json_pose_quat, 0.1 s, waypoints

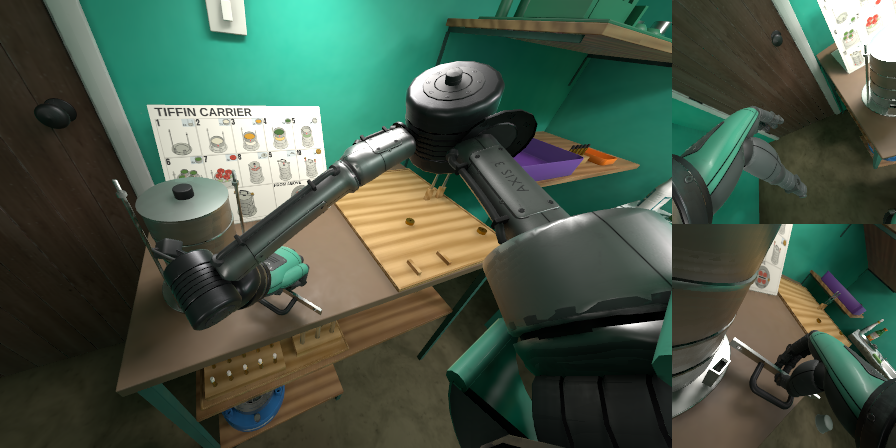R 431 -163 51, 10 -17 -98, 45 -87 20, 0, tips 15 39 124, 24 54 125, 6 54 125, -10 41 57, -21 40 52. L 458 244 282, 0 0 -100, -100 0 0, 96, tips 15 12 123, 21 -106 124, 4 -106 125, -13 -107 122, -28 -104 102. Base. Head -35 29. Camera 162 -52 442, 60 -50 -62, -56 -82 11
{"right": {"position": [0.431, -0.163, 0.051], "rotation": [0.097, 0.967, 0.235, 0.030], "gripper": 0.000, "thumb": [0.015, 0.039, 0.124], "index": [0.024, 0.054, 0.125], "middle": [0.006, 0.054, 0.125], "ring": [-0.010, 0.041, 0.057], "little": [-0.021, 0.040, 0.052]}, "left": {"position": [0.458, 0.244, 0.282], "rotation": [0.001, 0.707, -0.707, 0.000], "gripper": 0.096, "thumb": [0.015, 0.012, 0.123], "index": [0.021, -0.106, 0.124], "middle": [0.004, -0.106, 0.125], "ring": [-0.013, -0.107, 0.122], "little": [-0.028, -0.104, 0.102]}, "base": [0.000, 0.000, 0.000], "head": [-0.613, 0.513]}

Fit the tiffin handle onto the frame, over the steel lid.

{"right": {"position": [0.430, -0.164, 0.056], "rotation": [0.096, 0.967, 0.233, 0.033], "thumb": [0.017, 0.056, 0.118], "index": [0.022, 0.047, 0.122], "middle": [0.006, 0.046, 0.121], "ring": [-0.010, 0.042, 0.056], "little": [-0.021, 0.041, 0.051]}, "head": [-0.611, 0.513]}
